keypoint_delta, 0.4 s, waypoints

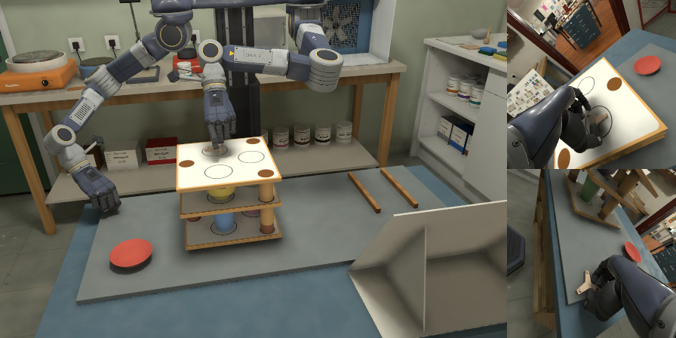R -443 640 943, 1 100 0, 87 -1 -50, 3, tips 17 33 107, 18 57 109, 6 44 74, -10 41 66, -21 39 59. L -115 440 929, 0 100 -1, -18 1 98, 16, tips 18 -26 106, 17 -69 108, 6 -44 73, -10 -40 64, -21 -39 57. Base. Camera 649, -2 48 88, 100 3 0

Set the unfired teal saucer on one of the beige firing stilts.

R507486497502500500494500504t501504498i501496498m500500495r499500495l501500497 L570490480501500496499500504t500500500i500500500m500500502r500500500l501500502 B500500500
